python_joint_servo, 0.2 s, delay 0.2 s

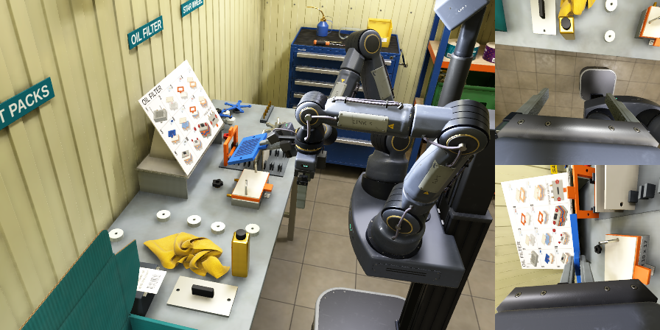R joints -23 27 9 131 -123 61 43, 496 -112 183, 90 -16 -40, -40 0 -91, 10. L joints -22 -5 -14 100 -21 88 5, 341 280 291, 0 0 -100, -6 -100 0, 110. Torso joints 511. Base. Camera 337 1165 918, 14 -83 -54, -98 -18 2
right.servo_j([-0.405, 0.472, 0.149, 2.281, -2.149, 1.058, 0.753])
right.gripper.move(0.010)
left.servo_j([-0.380, -0.092, -0.251, 1.742, -0.367, 1.537, 0.088])
left.gripper.move(0.110)
torso.move(0.511)
base.move(0.000, 0.000, 0.000)

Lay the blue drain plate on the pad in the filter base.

right.servo_j([-0.480, 0.849, 0.115, 2.363, -2.452, 1.590, 1.181])
right.gripper.move(0.000)
left.servo_j([-0.380, -0.094, -0.250, 1.743, -0.367, 1.538, 0.089])
